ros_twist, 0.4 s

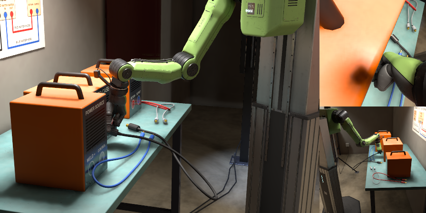R 563 -288 72, 57 14 -81, -68 -47 -56, 10, tips -4 35 120, 23 53 123, 7 67 126, -10 43 55. Base. Camera 1431 1018 588, -63 -73 -27, -76 65 1

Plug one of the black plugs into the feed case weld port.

twist: {linear: {x: 0.007, y: -0.012, z: 0.001}, angular: {x: -0.02, y: 0.02, z: 0.00}}
gripper: {position: 0.000}
thumb: {thumb_x: -0.004, thumb_y: -0.002, thumb_z: 0.000}
index: {index_x: 0.000, index_y: 0.000, index_z: 0.000}
middle: {middle_x: 0.000, middle_y: 0.000, middle_z: 0.000}
ring: {ring_x: 0.000, ring_y: 0.000, ring_z: 0.000}
cmd_vel: {linear: {x: 0.000, y: 0.000}, angular: {z: 0.000}}
